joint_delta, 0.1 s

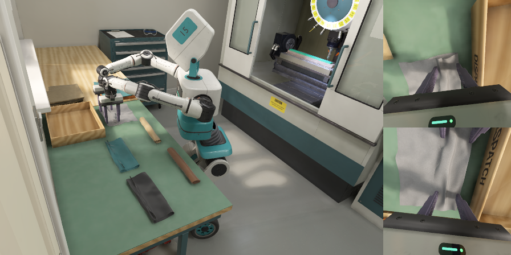R joints 107 31 -119 66 -68 78 -81, 585 -255 15, 1 0 -100, 94 34 1, 57. L joints 102 -16 -113 43 118 -80 -16, 531 -99 15, 1 -4 -100, 94 34 0, 60. Torso joints 228. Base. Camera 363 1351 837, -19 -84 -51, -98 17 8

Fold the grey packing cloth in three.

R501504500504501501500502 L501501501510499503508503 B500500500
